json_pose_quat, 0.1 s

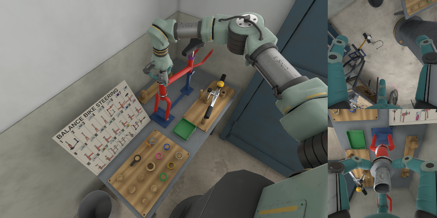R 589 -404 321, 0 1 -100, 81 -59 0, 43, tips 0 -31 133, 27 13 133, -23 14 133. L 408 348 594, 0 0 -100, 0 -100 0, 142, tips 0 82 147, 71 -41 147, -71 -41 147. Base. Camera 246 47 897, 34 -45 -82, -82 -57 -3
{"right": {"position": [0.589, -0.404, 0.321], "rotation": [0.002, -0.892, -0.452, -0.002], "gripper": 0.043, "thumb": [0.000, -0.031, 0.133], "index": [0.027, 0.013, 0.133], "middle": [-0.023, 0.014, 0.133]}, "left": {"position": [0.408, 0.348, 0.594], "rotation": [0.000, -1.000, 0.000, 0.001], "gripper": 0.142, "thumb": [0.000, 0.082, 0.147], "index": [0.071, -0.041, 0.147], "middle": [-0.071, -0.041, 0.147]}, "base": [0.000, 0.000, 0.000]}

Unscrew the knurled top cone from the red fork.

{"right": {"position": [0.589, -0.403, 0.321], "rotation": [0.002, -0.956, -0.294, -0.002], "gripper": 0.049, "thumb": [0.000, -0.034, 0.134], "index": [0.030, 0.015, 0.134], "middle": [-0.026, 0.015, 0.132]}, "left": {"position": [0.409, 0.349, 0.594]}}
